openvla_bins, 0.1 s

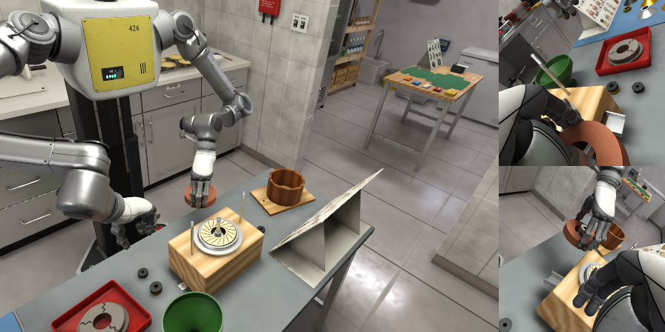R -278 172 775, -10 83 56, 55 -42 72, 46, tips 13 20 134, 26 82 136, 7 82 136, -11 44 71. L -172 90 1058, -12 82 55, -1 -56 83, 98, tips 9 8 134, 25 -104 136, 7 -109 135, -11 -105 131. Base. Camera 865, 10 -83 -56

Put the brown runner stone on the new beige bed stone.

128 128 128 128 128 128 113 128 128 128 128 128 128 128 128 128 128 128 128 135 125 114 129 124 125 204 128 128 128 128 128 128 128 128 128 128 128 128 128 128 128
